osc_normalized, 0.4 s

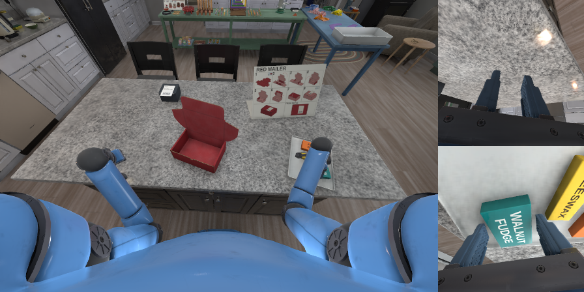R 448 -529 1041, -7 -40 -91, 99 -17 0, 75. L 427 457 1178, 45 32 -84, -57 82 0, 34. Base. Head 0 55. Camera 103 -3 1758, 57 0 -82, 0 -100 0

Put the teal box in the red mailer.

[-0.006, -0.029, -0.058, 0.000, 0.000, 0.000, -0.60, 0.000, 0.000, 0.000, 0.000, 0.000, 0.000, 0.27, 0.000, -0.002, 0.000, 0.000, 0.000]
